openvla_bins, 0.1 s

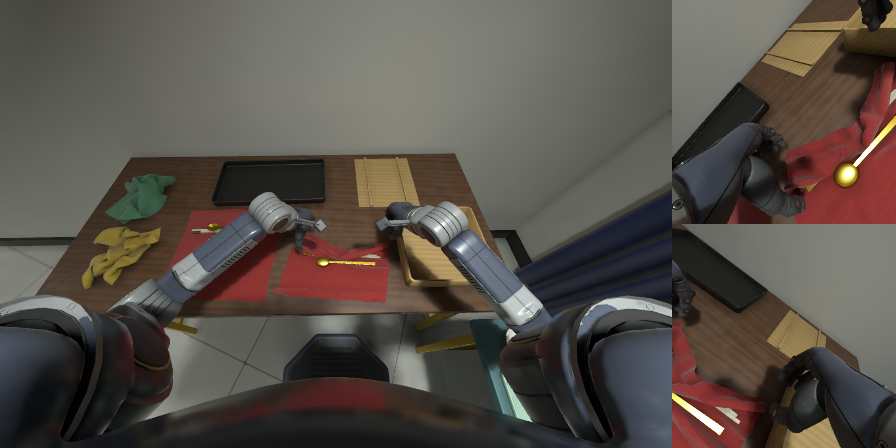R 160 16 661, -9 54 84, -7 -84 53, 32, tips 15 23 124, 21 70 125, 4 71 125, -13 71 122, -27 73 110. L -95 40 698, -1 68 74, -27 71 -65, 76, tips 15 -2 125, 21 -93 126, 4 -94 125, -13 -92 122, -28 -92 108. Base. Head 0 57. Camera 674, 0 -54 -84

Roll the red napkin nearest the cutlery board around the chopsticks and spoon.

125 130 131 130 128 126 86 128 128 128 128 128 128 128 128 128 128 128 128 128 128 128 129 130 130 124 131 134 152 128 123 128 128 131 128 128 132 128 128 132 128 128 130 128 128 128 128 128 128
